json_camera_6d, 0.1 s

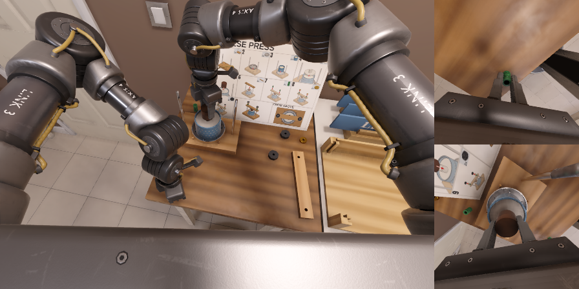R -33 -117 648, 0 52 85, 51 73 -45, 42. L -128 154 624, 0 52 85, 32 81 -49, 16. Base. Camera 641, 0 -52 -85
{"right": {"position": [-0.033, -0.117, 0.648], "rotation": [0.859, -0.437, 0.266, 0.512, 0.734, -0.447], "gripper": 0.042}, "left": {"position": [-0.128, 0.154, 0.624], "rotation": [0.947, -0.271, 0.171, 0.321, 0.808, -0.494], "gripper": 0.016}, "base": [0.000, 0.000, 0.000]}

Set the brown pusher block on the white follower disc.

{"right": {"position": [-0.033, -0.114, 0.652], "rotation": [0.859, -0.437, 0.266, 0.512, 0.734, -0.446], "gripper": 0.034}, "left": {"position": [-0.127, 0.154, 0.624], "rotation": [0.947, -0.271, 0.171, 0.320, 0.809, -0.493], "gripper": 0.009}, "base": [0.000, 0.000, 0.000]}
